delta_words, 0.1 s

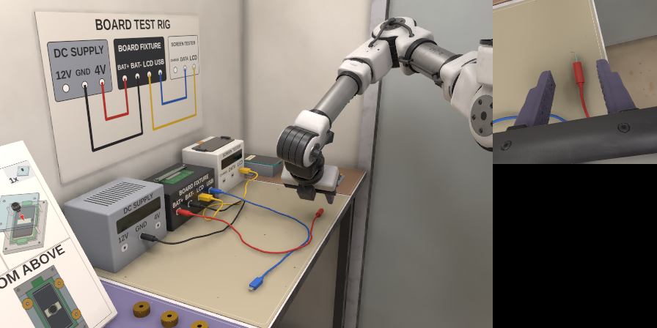R 162 373 884, 31 71 64, 90 1 -44, 46. Base. Camera 430, 0 32 95, 100 0 0

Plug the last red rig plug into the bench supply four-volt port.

R down 1 close 20 B500500500
